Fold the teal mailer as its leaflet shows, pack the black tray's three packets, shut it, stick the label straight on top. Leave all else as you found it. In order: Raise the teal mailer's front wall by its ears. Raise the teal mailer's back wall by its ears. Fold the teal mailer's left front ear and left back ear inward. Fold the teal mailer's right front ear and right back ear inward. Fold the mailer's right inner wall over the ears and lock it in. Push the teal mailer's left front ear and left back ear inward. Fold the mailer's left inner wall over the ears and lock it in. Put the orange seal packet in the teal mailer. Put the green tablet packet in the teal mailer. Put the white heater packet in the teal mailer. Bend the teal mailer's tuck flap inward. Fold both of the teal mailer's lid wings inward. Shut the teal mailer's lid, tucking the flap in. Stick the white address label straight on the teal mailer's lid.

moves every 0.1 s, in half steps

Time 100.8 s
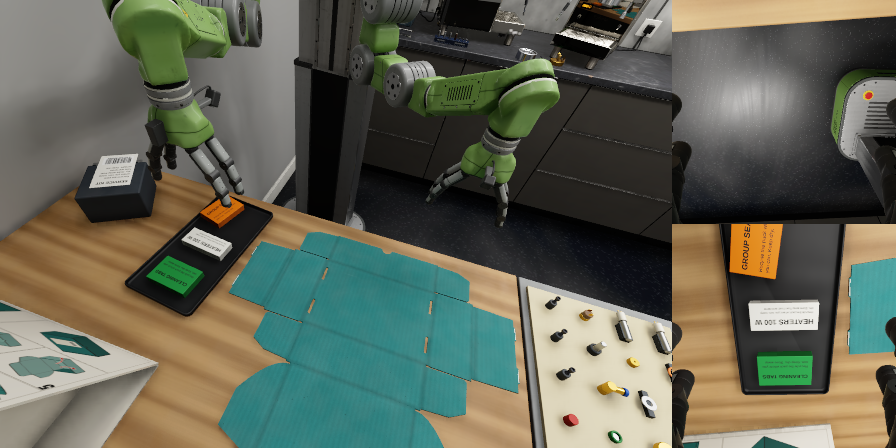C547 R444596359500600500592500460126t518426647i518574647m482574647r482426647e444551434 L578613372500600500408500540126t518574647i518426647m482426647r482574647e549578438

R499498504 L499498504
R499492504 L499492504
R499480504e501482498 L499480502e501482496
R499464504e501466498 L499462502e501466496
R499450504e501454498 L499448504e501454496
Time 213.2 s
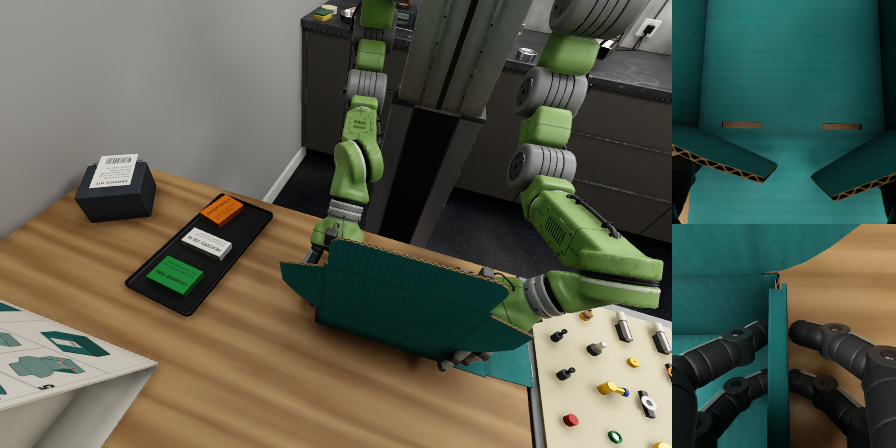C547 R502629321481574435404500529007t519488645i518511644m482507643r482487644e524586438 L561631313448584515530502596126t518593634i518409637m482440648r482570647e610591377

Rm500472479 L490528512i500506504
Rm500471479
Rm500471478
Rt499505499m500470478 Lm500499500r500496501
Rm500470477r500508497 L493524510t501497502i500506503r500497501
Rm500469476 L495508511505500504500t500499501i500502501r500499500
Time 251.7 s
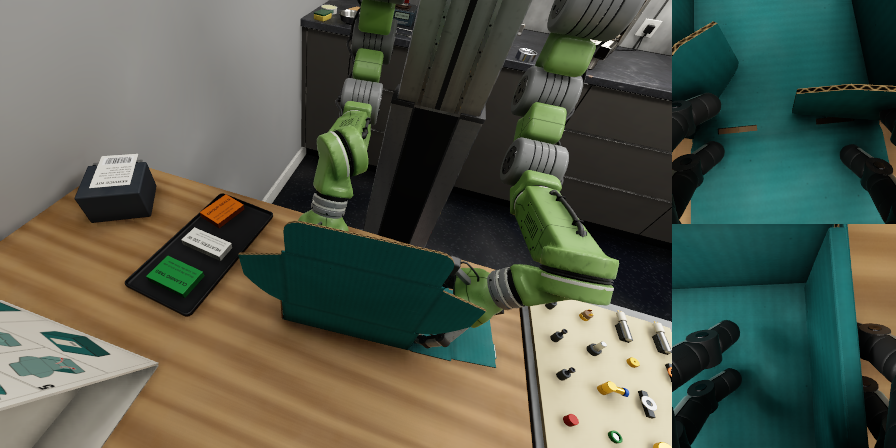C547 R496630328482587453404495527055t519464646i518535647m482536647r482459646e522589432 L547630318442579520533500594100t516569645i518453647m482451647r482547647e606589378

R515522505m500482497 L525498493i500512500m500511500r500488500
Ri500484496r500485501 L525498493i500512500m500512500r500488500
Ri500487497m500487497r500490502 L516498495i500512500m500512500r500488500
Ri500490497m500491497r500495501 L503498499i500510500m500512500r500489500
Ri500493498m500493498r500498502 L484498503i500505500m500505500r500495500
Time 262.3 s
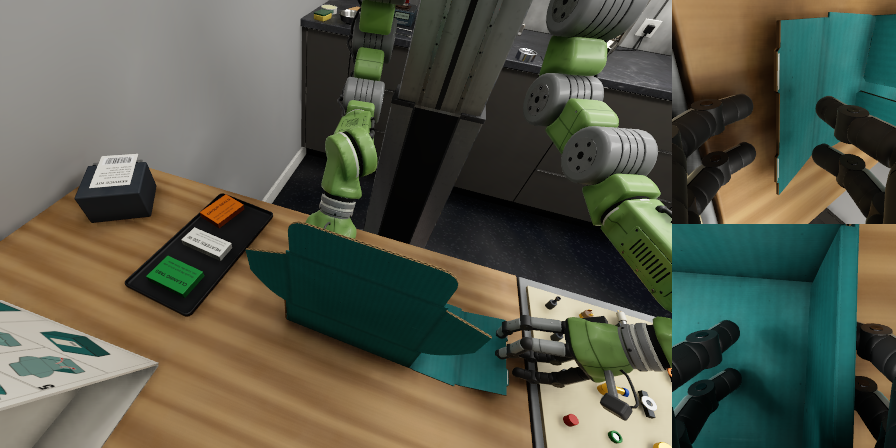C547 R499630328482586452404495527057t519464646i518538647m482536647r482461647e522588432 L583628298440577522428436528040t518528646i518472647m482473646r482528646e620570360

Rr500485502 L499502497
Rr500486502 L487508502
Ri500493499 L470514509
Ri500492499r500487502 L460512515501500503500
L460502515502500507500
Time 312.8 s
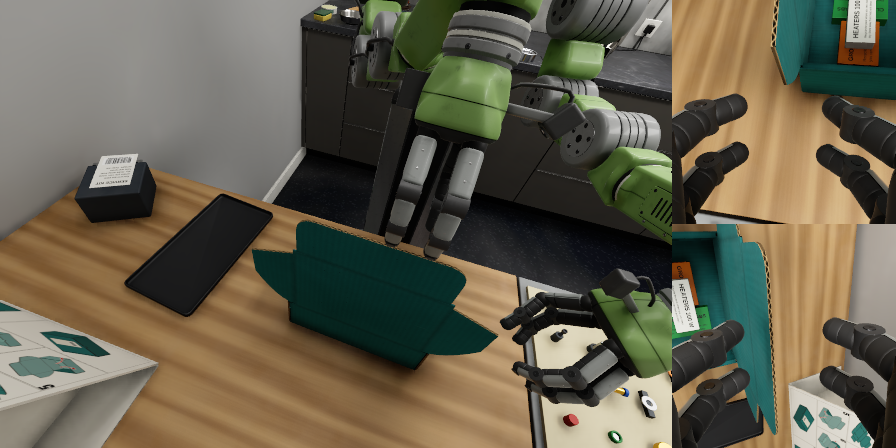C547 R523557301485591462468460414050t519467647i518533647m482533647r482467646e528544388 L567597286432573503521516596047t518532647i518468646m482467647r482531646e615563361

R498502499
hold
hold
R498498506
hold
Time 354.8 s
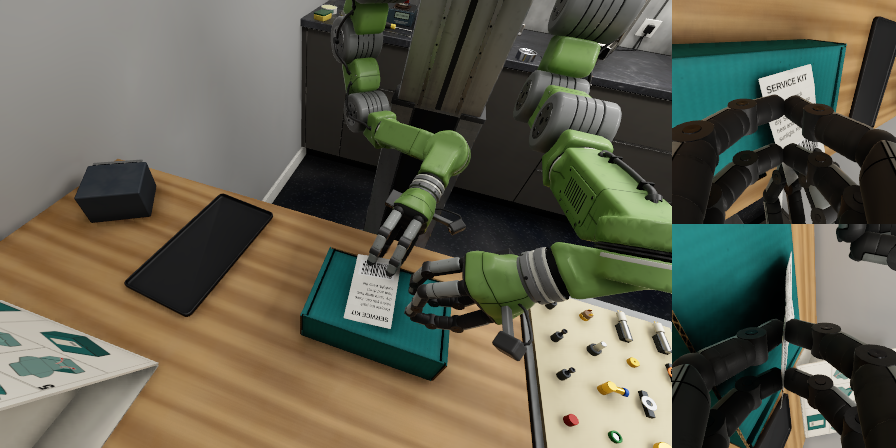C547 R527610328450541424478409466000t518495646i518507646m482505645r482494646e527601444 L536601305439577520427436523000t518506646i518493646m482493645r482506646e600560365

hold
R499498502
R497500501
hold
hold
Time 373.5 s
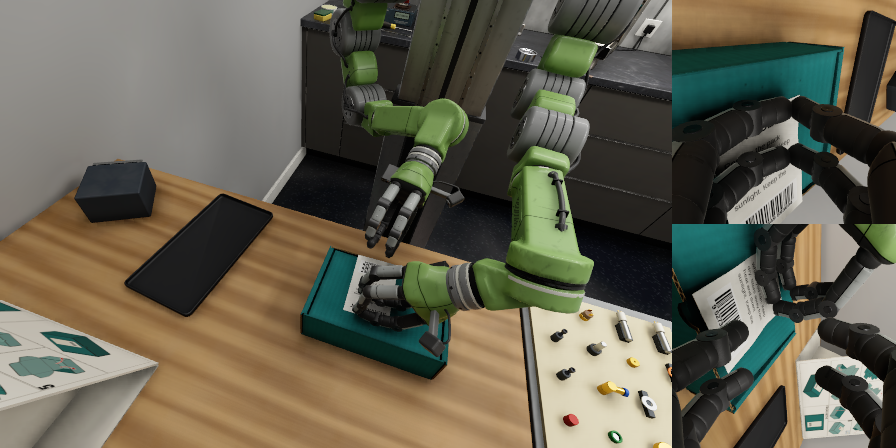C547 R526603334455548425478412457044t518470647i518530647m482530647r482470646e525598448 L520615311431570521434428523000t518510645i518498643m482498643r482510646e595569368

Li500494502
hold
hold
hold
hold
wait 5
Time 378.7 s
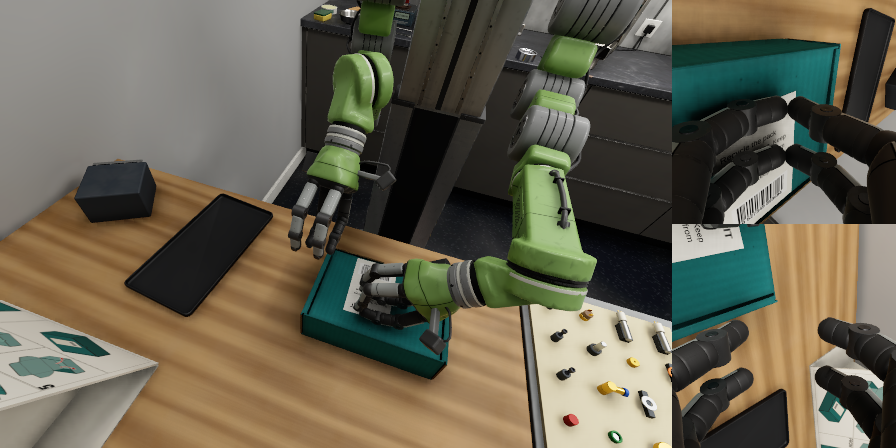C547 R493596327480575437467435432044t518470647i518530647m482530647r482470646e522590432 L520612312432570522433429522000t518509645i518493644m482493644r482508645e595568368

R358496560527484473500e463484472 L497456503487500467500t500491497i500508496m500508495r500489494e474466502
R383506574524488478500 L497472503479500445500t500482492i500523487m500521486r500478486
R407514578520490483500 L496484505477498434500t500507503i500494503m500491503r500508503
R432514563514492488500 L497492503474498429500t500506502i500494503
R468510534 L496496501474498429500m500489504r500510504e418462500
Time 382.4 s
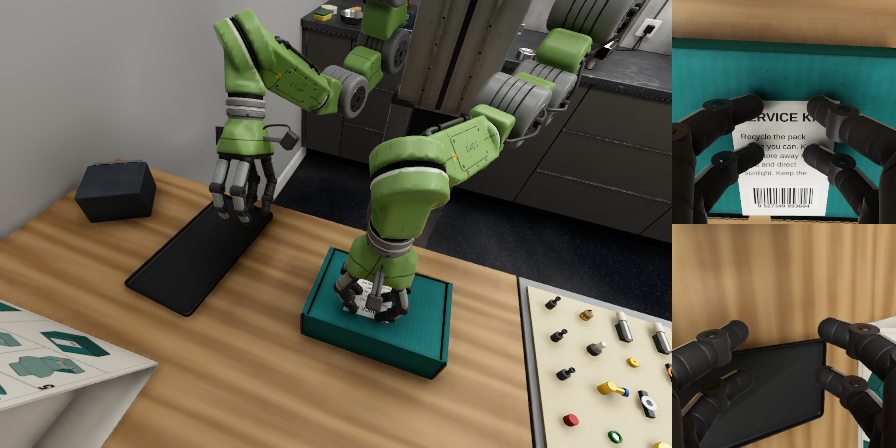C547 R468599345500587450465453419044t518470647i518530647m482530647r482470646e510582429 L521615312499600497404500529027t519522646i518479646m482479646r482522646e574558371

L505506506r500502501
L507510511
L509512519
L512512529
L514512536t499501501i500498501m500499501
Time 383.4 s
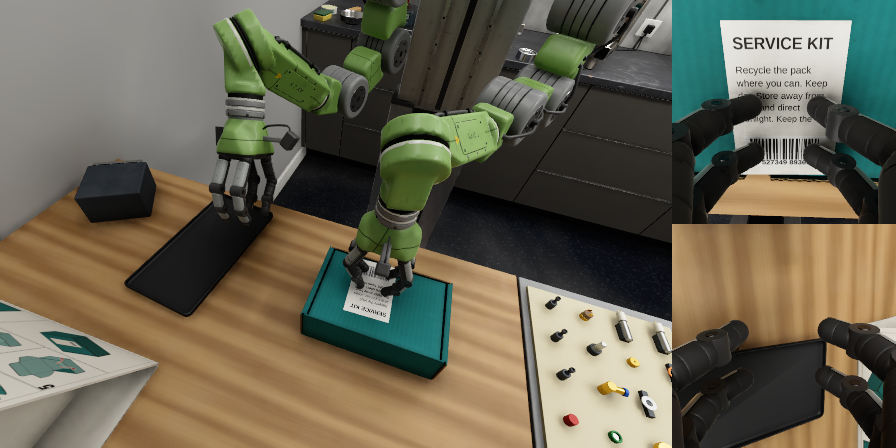C547 R468599345500587450465453419044t518470647i518530647m482530647r482470646e510582429 L525615324498600496404500529028t518522647i518478647m482479646r482522646e580563380

L512506529
L507496517
L504478508
L501460503t500499500i500500499r500500501
L502466501m500501499r500499499
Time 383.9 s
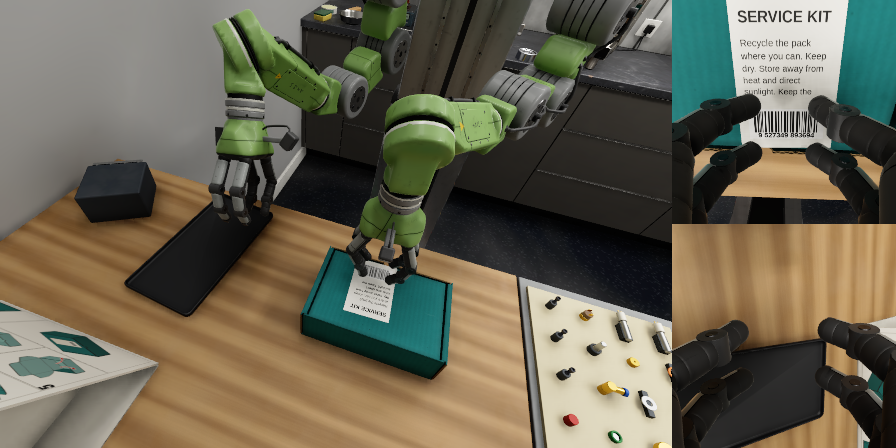C547 R468599345500587450465453419044t518470647i518530647m482530647r482470646e510582429 L526612328499600497404500529030t518523647i518477647m482477647r482524648e582561383

L503484503
Li500501500r500499499
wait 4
L504500501
hold
hold
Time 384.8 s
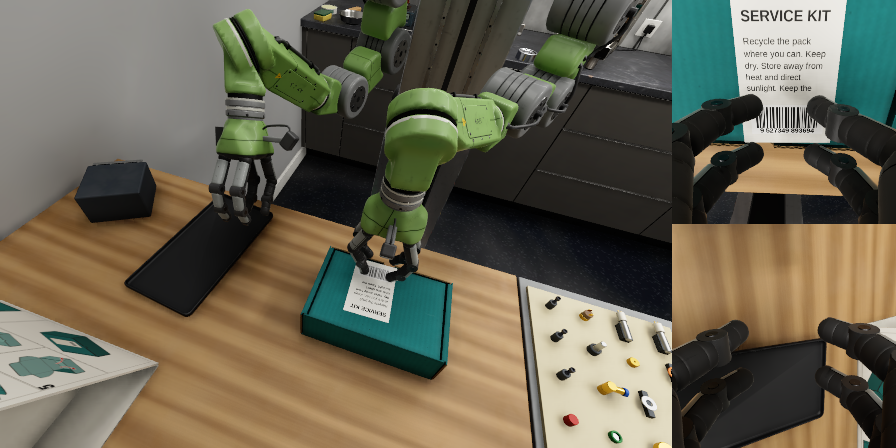C547 R468599345500587450465453419044t518470647i518530647m482530647r482470646e510582429 L526610328499600497404500529028t518522647i518478646m482478646r482522647e582560383

Rt500499500i500501500m500501500r500499500 L530466492498500506500t500501499i500498500m500498500r500501500
Rt500493500i500507500m500507500r500494500 L557440484498500514500t500507499i500493500m500493500r500507500e544494505
Rt500488500i500512500m500513500r500488500 L584446478499498525500t500512500i500487500m500488500r500512500e572508512
Rt500489500i500512500r500488500 L603468473498496533500t500516500i500484500m500484500r500516500
Rr500492500 L609478471497496537500t500515500i500485500m500484500r500515500
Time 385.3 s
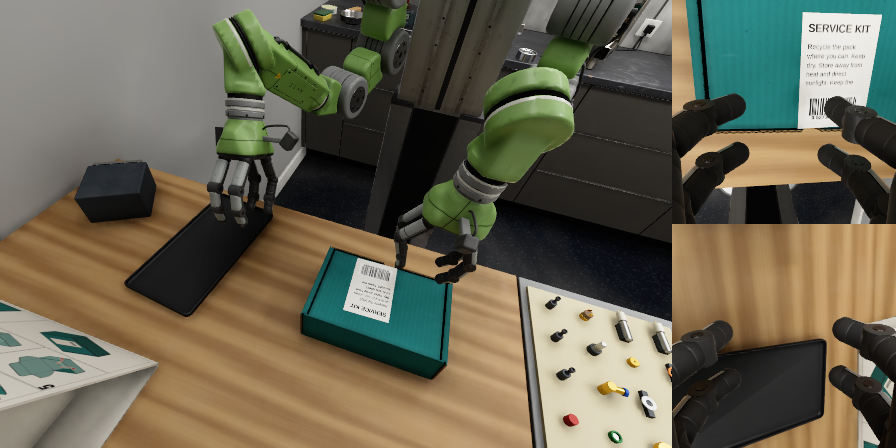C547 R468599345500587450465454419064t518460647i518539647m482540647r482461647e509583429 L541600323483598495405485528050t518533647i518467647m482468647r482533647e595562386

L609482471497498537500m500489500
L608484471497498537500
L599484472498498533500
L564490484500498521500
Li500499500
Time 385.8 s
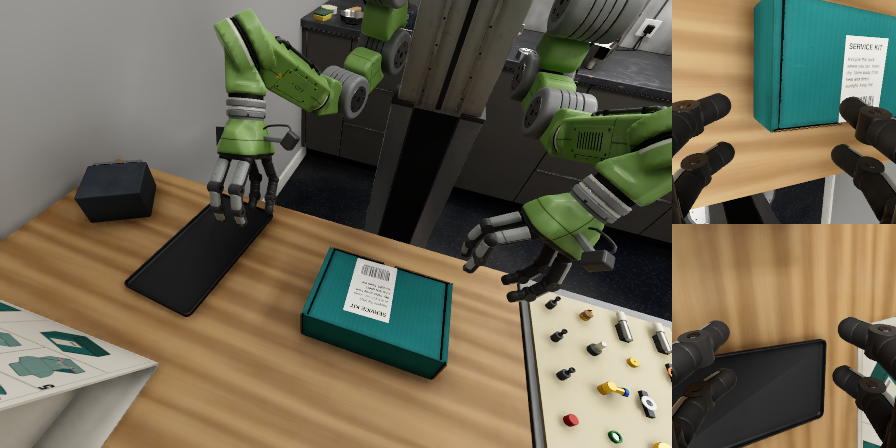C547 R468599345500587450465453419069t518457647i518543647m482542647r482457647e509583429 L566596316454589492413458527069t518543646i518458646m482457647r482542647e612568390

hold
hold
Le496536486
hold
hold
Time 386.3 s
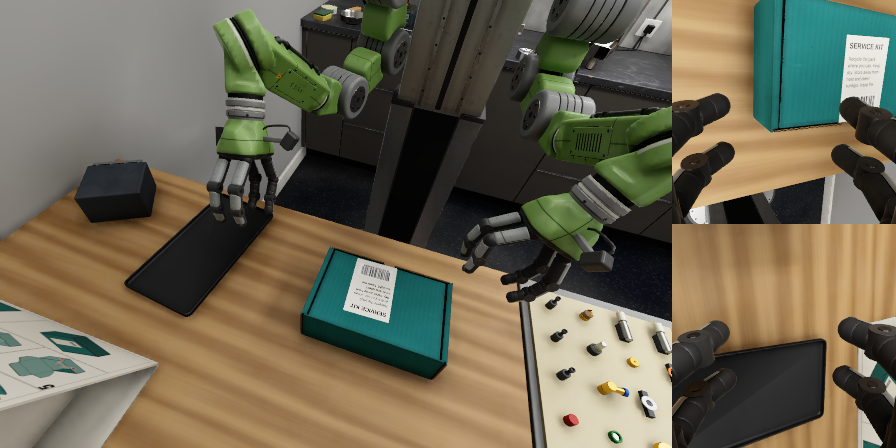C547 R468599345500587450465453419069t518457647i518543647m482542647r482457647e509583429 L565596316455589492413458527070t518543646i518457646m482457647r482542647e612569390

R504496501
hold
R501498503
hold
hold
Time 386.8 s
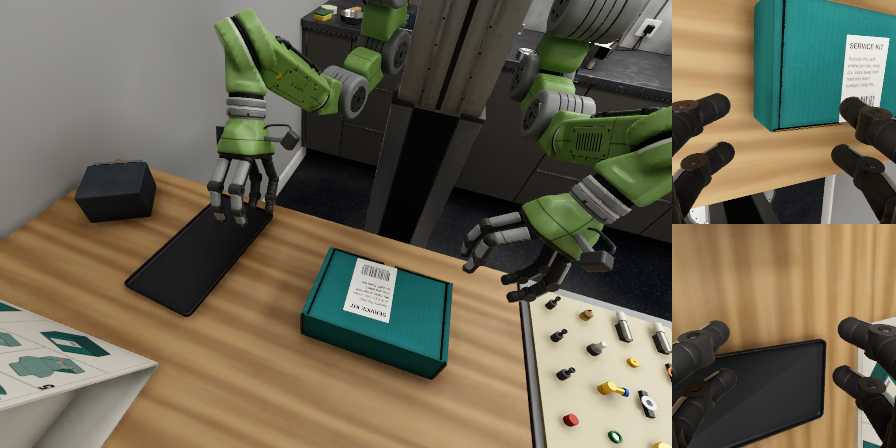C547 R468599345500587450465453419069t518457647i518543647m482542647r482457647e510582429 L565596316455589492413458527070t518543646i518457646m482457647r482542647e612569390

hold
hold
hold
hold
hold
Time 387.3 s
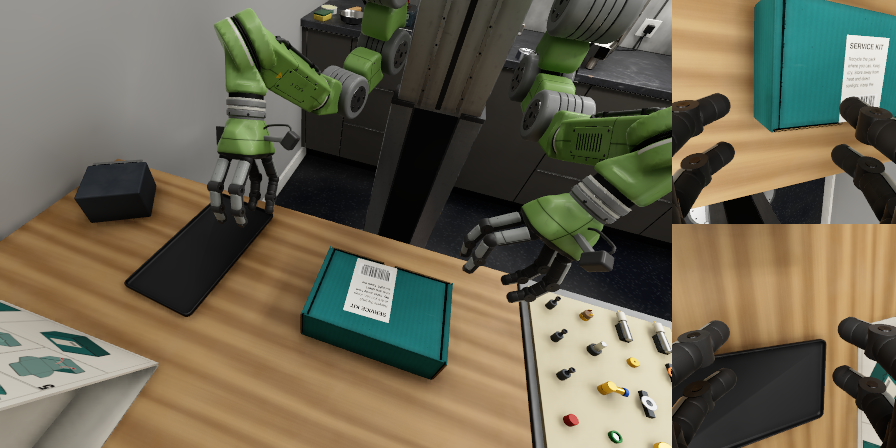C547 R468599345500587450465453419069t518457647i518543647m482542647r482457647e509582429 L565596316455589492413458527070t518543646i518457646m482457647r482542647e612569390

done
